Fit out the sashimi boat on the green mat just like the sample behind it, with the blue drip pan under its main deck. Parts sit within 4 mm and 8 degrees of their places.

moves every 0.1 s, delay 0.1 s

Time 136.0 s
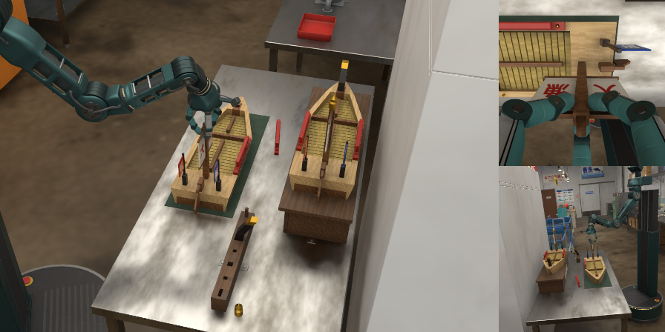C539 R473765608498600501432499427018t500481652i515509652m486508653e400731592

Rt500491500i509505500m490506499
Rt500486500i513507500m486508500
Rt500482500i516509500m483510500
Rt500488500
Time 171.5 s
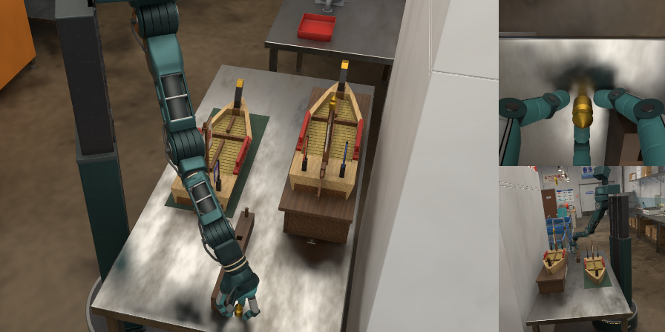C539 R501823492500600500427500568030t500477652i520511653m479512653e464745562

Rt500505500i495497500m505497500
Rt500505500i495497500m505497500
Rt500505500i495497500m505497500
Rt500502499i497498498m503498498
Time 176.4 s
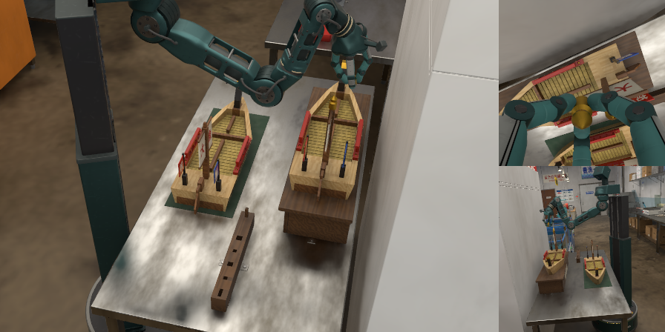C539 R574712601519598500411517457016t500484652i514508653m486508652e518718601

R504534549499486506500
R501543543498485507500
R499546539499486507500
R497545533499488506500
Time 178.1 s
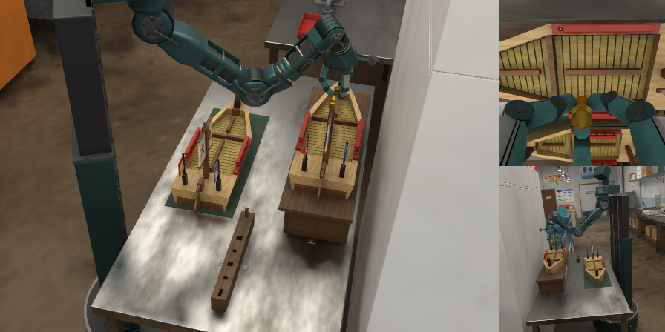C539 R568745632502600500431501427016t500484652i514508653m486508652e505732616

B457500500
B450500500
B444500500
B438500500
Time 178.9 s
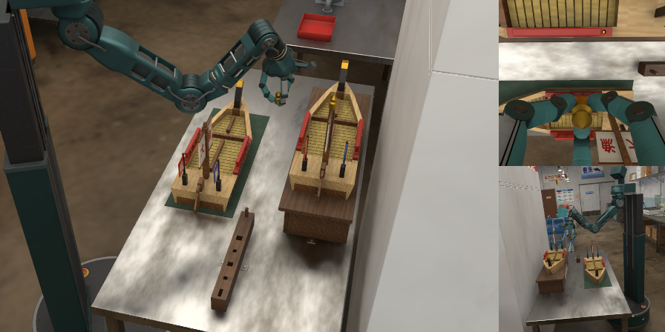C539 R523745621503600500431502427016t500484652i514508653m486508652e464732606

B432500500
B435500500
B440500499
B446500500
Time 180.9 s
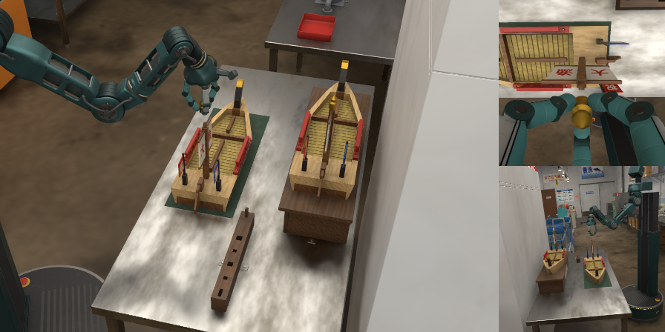C539 R473746609502600500431501428016t500484652i514508653m486508652e410732592

R504517499
R502517499499500500500
R501510500
hold
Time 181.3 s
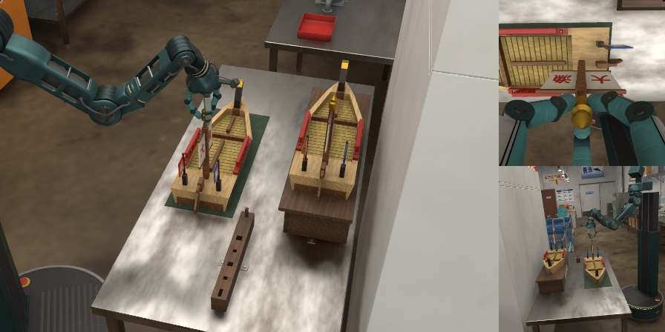C539 R474752608502600499431501428016t500484652i514508653m486508652e408734592

R500500500
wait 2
R499503500500501501500
R498507501
R498509501499501501500
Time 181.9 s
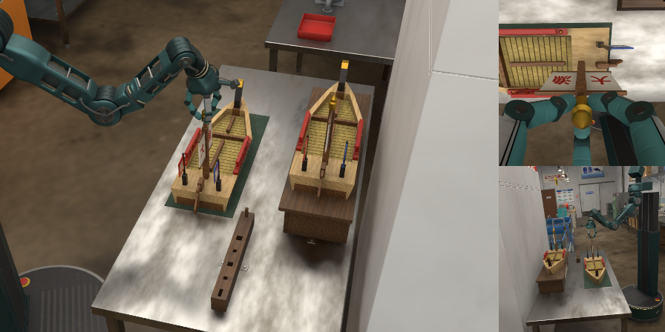C539 R473753608501600499430500428016t500484652i514508653m486508652e407735592

R499509501
R500511500
R500512500
R500508500
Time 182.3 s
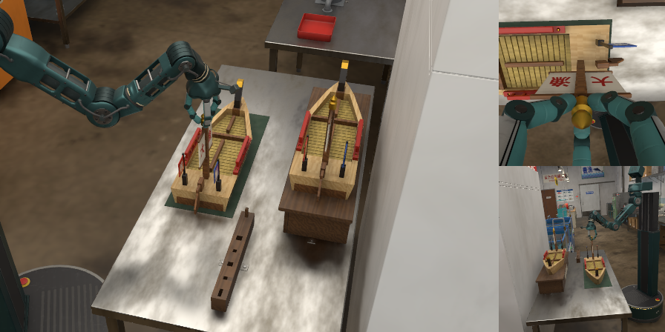C539 R473757608501600498430499429016t500484652i514508653m486508652e406737593

R500503500
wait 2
Rt500505498i493495496m506497497
Rt500501500i499500500m501500500
Rt500499500i501500500m499500500
Rt500498500i501501500m499501500
Rt500498500i502501500m498501500
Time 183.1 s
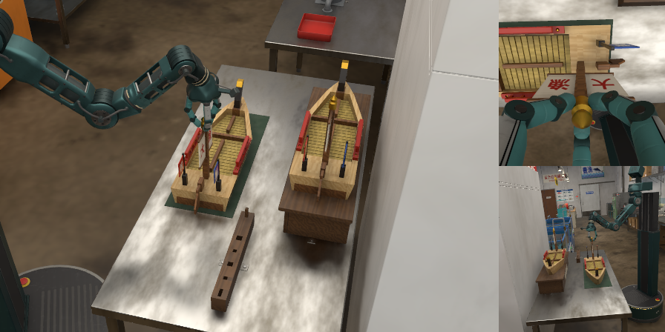C539 R473759608501600498430499429020t500482652i516509653m484509653e405737593

Rt500497500i502501500m498501500
Rt500492500i508505500m493504500
Rt500487500i512507500m489506500
hold
hold
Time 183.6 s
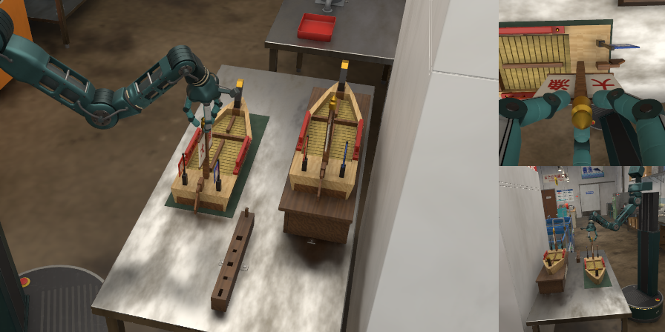C539 R473759608501600498430499429039t500472652i524514653m476514653e405737593

hold
hold
R500495500
R500486500i500500499
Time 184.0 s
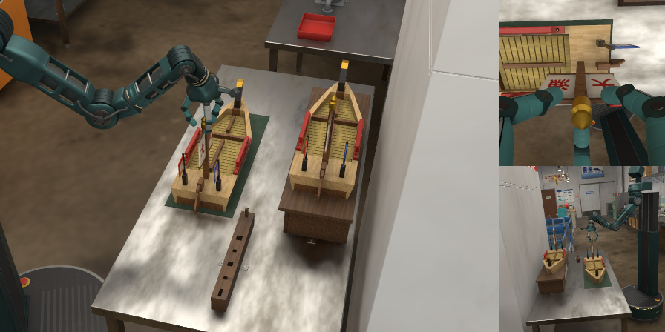C539 R473758608501600498430499429048t500468652i528516653m472516653e406737593

R500478500
R500474500
R499471504
R496470512
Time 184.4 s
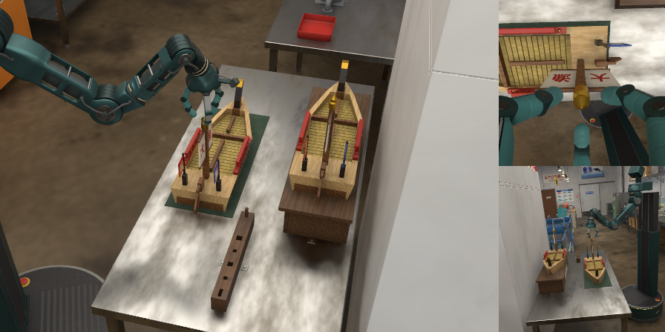C539 R473747609501600498430500429048t500468652i528516652m472516653e410732593

R493470521
R491470530
R490471535
R489474535
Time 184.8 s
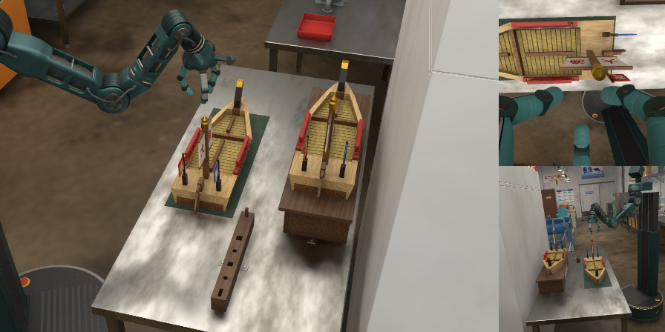C539 R469735620501600498430500429048t500468652i528516652m472516653e413726601

R490478530
R492483523
R496490514
R498495506
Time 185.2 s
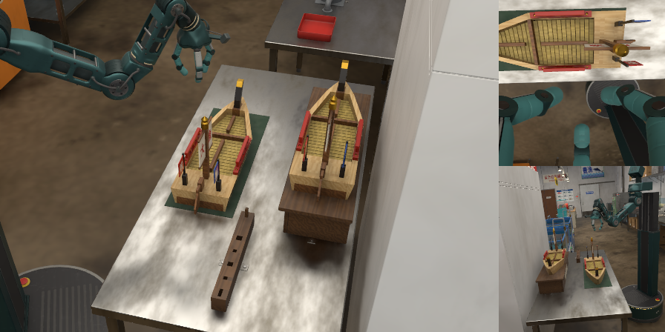C539 R466727630501600498430500429048t500468652i528516652m472516653e414722608

hold
hold
hold
hold
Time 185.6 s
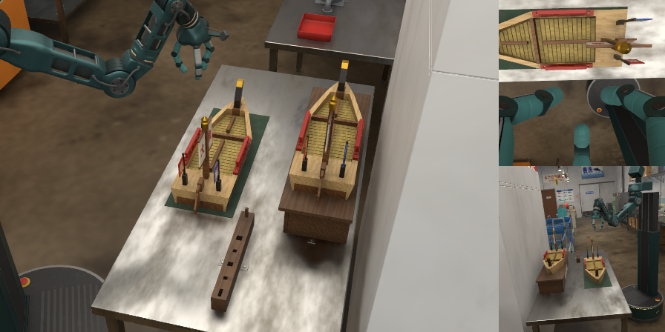C539 R466727631501600498430499429048t500468652i528516652m472516653e414722608

hold
hold
hold
hold
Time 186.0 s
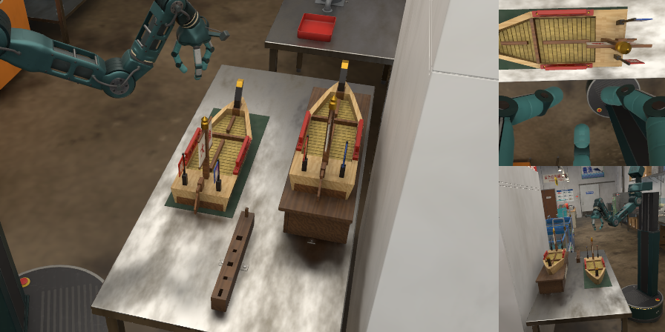C539 R466727631501600498430499429048t500468652i528516652m472516653e414722608

done
